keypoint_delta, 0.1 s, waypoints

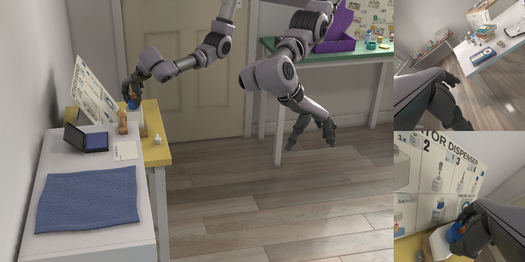R -258 764 1630, 0 100 0, -74 0 67, 38, tips 14 20 124, 23 73 126, 5 72 125, -12 43 56, -28 40 51. L 283 599 1012, -1 100 -2, -97 -2 -26, 96, tips 15 12 123, 26 -105 124, 5 -106 125, -16 -106 122, -40 -102 103. Base. Camera 1649, -1 48 88, 100 1 0

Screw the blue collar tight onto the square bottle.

R501501500525500527474500474t500493500i501506500m500508500r500499503l500499502 L500500500 B500500500
